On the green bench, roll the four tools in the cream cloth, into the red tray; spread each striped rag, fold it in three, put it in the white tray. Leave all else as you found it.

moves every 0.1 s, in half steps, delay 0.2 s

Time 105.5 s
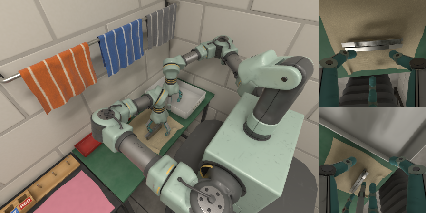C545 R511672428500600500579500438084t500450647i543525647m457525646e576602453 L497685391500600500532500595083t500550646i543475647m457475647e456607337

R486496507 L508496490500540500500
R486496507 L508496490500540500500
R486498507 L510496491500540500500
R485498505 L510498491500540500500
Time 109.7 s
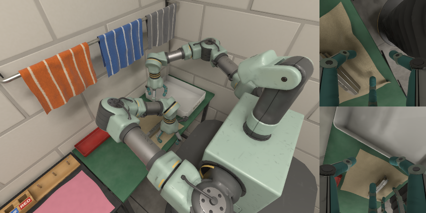C545 R491672440500600501578500438084t500450647i543525647m457525646e560602448 L509694382500600500578499438083t500550646i543475647m457475647e462602342

L501508498
hold
hold
hold
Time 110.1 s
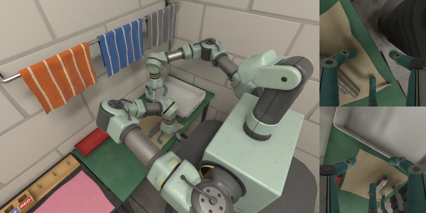C545 R491672440500600501578500438084t500450647i543525647m457525646e560602448 L509696382502600498578497438083t500550646i543475647m457475647e461603342

hold
hold
L502500496
L502502496
L502504496
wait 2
L499502497t500497500i497502500m503502500
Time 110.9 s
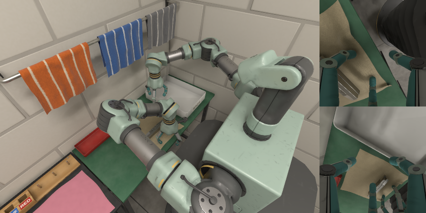C545 R491672440500600501578500438084t500450647i543525647m457525646e560602448 L509696382502600498578498438084t500550646i543475646m457475646e462604342

Lt500493499i492505499m508505499
Lt500498500i498501500m502501500
L499500497t500492499i490506499m510506499
L499500497t500500501i500500501m500500501
L498502499m501500501
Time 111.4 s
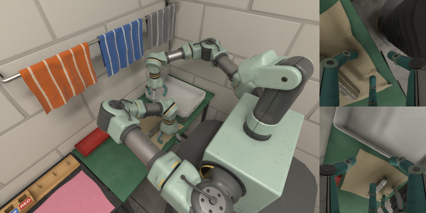C545 R491672440500600501578500438084t500450647i543525647m457525646e560602448 L509696382502600498578498438074t500545646i539478646m461477646e462604342

Lt500501501i501499501m499500501
L498502499t500499500m500500501
L496500498t500497499i497501500m503501500
L496502498t500492499i491505499m510505499
L496502498t500498500i498501500m502501500
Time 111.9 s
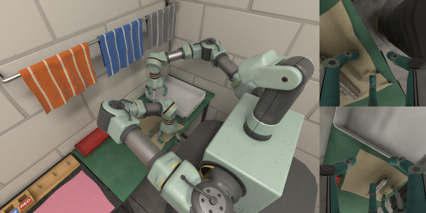C545 R491672440500600501578500438084t500450647i543525647m457525646e560602448 L509696382502600498578498438070t500543647i537479646m463479646e462604342

Lt500492499i490505498m510505498
L499500497t500499501i500499501m500500501
L498500499t500496500i496502500m505502500
L498500499t500500501i502499501m499500501
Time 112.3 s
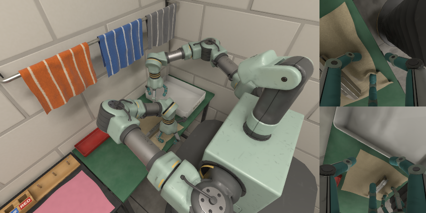C545 R491672440500600501578500438084t500450647i543525647m457525646e560602448 L508696382502600498578497438056t500537646i530483645m469482645e461604342

hold
L498502499t500498499i499500500m501501500
Lt500494499i494503499m506503499
L498502499t500497499i498501500m502501500
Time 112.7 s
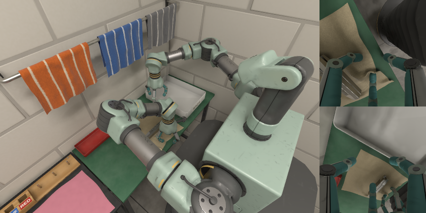C545 R491672440500600501578500438084t500450647i543525647m457525646e560602448 L508696383502600498578497438053t500536647i530483646m470483646e461604342

L498500499t500491498i489506497m511506497
L499500497t500498500i498501500m503501500
Lt500492498i490505497m510505497
L499500497t500502501i502498502m498499502
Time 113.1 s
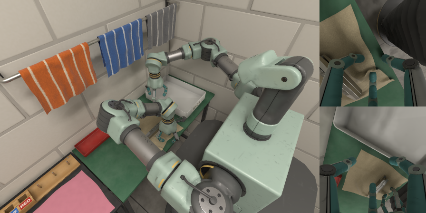C545 R491672440500600501578500438084t500450647i543525647m457525646e560602448 L507697383502600498578497438038t500528645i523487644m477487644e461604342

Lt500503502i505497503m496497503
Lt500502501i503498502m498499502
L498502499t500496500i497502500m503502500
Lt500499500i503499501m497499501
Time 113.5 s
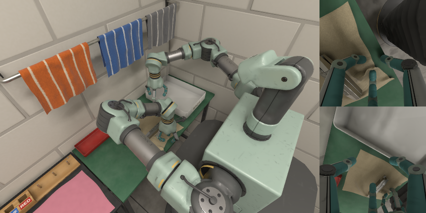C545 R491672440500600501578500438084t500450647i543525647m457525646e560602448 L507696383502600498578497438039t500530646i523487645m477487645e461604342

Li504498502m496498502
Li505496502m495496502
Li505496503m494496503
Li506496502
Li506496502m494496502
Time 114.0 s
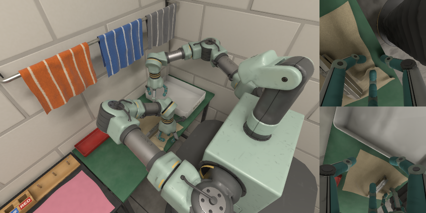C545 R491672440500600501578500438084t500450647i543525647m457525646e560602448 L507696383502600498578497438038t500528646i523487646m477487646e461604342

Li506496502m494496502
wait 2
Lm495496502
Lm495496503
Lt500499500i499500500m500500501
L499504497t500494498i492504498m507504498
L499502497t500498499i497502499m503501499
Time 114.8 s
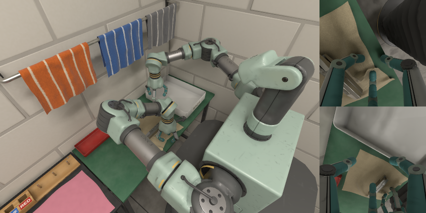C545 R491672440500600501578500438084t500450647i543525647m457525646e560602448 L507696383502600498578498438041t500528646i525486646m475486646e461604342

Lt500494498i491505497m509505497
Lt500501501i500500501m500500501
L499500497t500495499i493503498m506504498
Lt500501501i500500501m500500501
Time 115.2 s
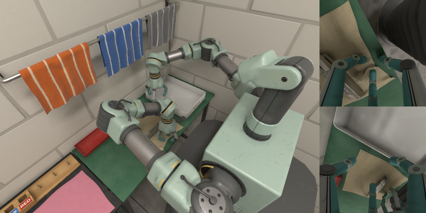C545 R491672440500600501578500438084t500450647i543525647m457525646e560602448 L507697384502600498578497438029t500524645i519489644m481489645e461604342

Lt500502501i504498502m497498502
L501500498t500502501i503499502m498499502
L501502498t500497499i497502499m503502499
Lt500500501i501499501m499499501
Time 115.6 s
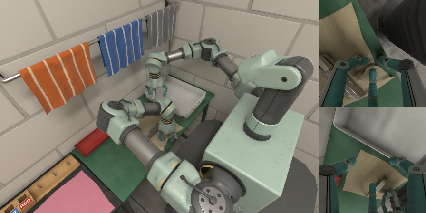C545 R491672440500600501578500438084t500450647i543525647m457525646e560602448 L507696384502600498578497438028t500524646i518490645m482489645e461604342

L498502499t500493498i492504497m508504497
Lt500500501i502498502m499499502
Lt500495499i495502499m505503499
Lt500500502i503498503m498499503
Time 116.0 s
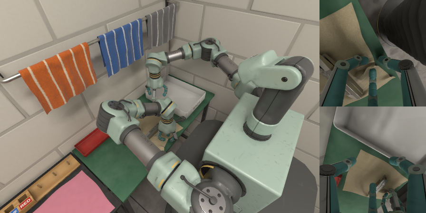C545 R491672440500600501578500438084t500450647i543525647m457525646e560602448 L506697384502600498578497438020t500520645i515492644m485491644e461604342

Lt500496499i496502499m503502499
Lt500502501i503498502m497498502
Lt500501500i504498502
Lt500500501i501499501m499499501
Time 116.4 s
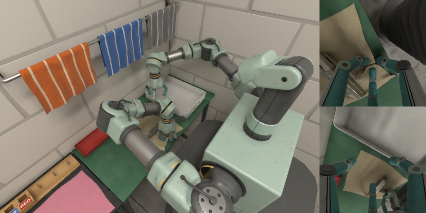C545 R491672440500600501578500438084t500450647i543525647m457525646e560602448 L506697384502600498578497438020t500520646i514492645m485491645e461604342

L499502497t500494498i495503498m505503498
L498500499t500488495i488507494m512507494
Lt500487494i485509492m515509492
Lt500490495m513508493
L501500498t500490495i487507492m514508492
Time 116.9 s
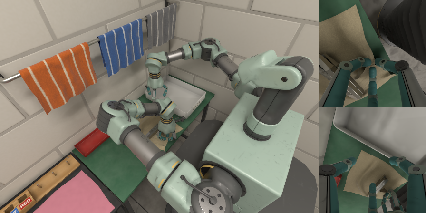C545 R491672440500600501578500438084t500450647i543525647m457525646e560602448 L506697384502600498578497438005t500511643i508496642m490494642e461604342

Lt500492497i489506494m512507494
Lt500494498i491505495m510506495
Lt500495498i492504496m509505496
Lt500497499i494502498m507503498
Lt500495498i492504496m509505496
L499502497
Lt500486492i482509488m518510488
Lt500477485i472515476m529516476
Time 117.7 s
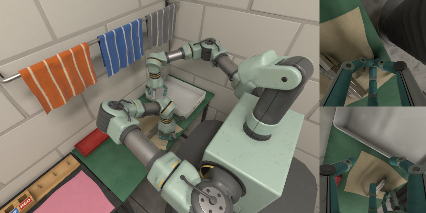C545 R491672440500600501578500438084t500450647i543525647m457525646e560602448 L506697384502600498578497438003t500510644i508497643m491495643e461604342

Lt500475483i470516473m531517473
hold
L502500496
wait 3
L501494498
L499488497
L498478499
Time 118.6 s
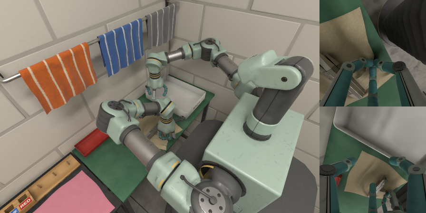C545 R491672440500600501578500438084t500450647i543525647m457525646e560602448 L506697384502600498578497438002t500509643i507497643m491495643e461604342

L496470500
L490464504i470515473
L483462510
L479462515
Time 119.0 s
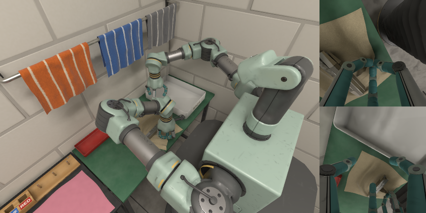C545 R491672440500600501578500438084t500450647i543525647m457525646e560602448 L505693385502600498578497438001t500508643i508498643m492495643e461601341

L476466516
L473468517
L473472519
L472476521
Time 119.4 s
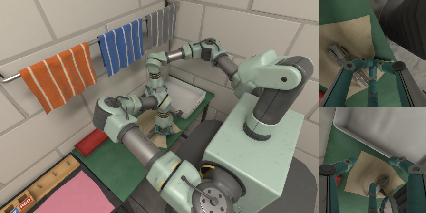C545 R491672440500600501578500438084t500450647i543525647m457525646e560602448 L502688387502600498578497438001t500508643i508498643m492495643e460597340

L469480522502500501500
L469486522
L473488519503498503500
L477492514
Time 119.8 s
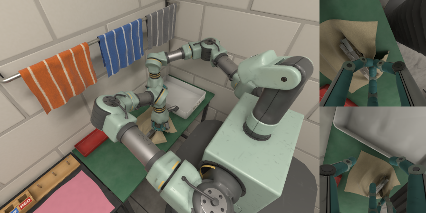C545 R491672440500600501578500438084t500450647i543525647m457525646e560602448 L496684392502600498578497438001t500508643i508498643m492495643e460596339

L483494510503500503500
Li469515472
L495498502502500501500
hold
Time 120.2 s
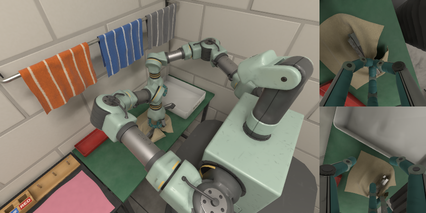C545 R491672440500600501578500438084t500450647i543525647m457525646e560602448 L492683395501600500579499438001t500508643i508498643m492495643e460595339

hold
hold
hold
L502496496
hold
